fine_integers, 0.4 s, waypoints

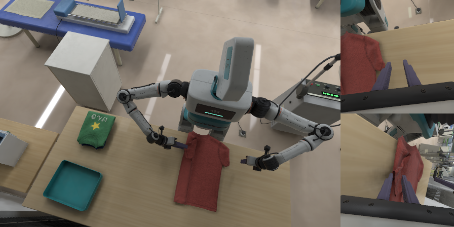R 259 -111 814, -17 78 -61, -2 62 79, 27. L 279 287 879, -20 -14 -97, -3 99 -14, 37. Base. Camera 680 -133 2100, -45 -9 -89, -25 97 2
25887,-11128,81413,1310,-26943,-13118,2661,27927,28672,87901,297,-29263,2061,3678,0,0,0

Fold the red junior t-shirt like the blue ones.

25895,-11023,81391,1334,-26964,-13114,2062,27961,28692,87890,299,-29259,2043,3678,28,-1,0
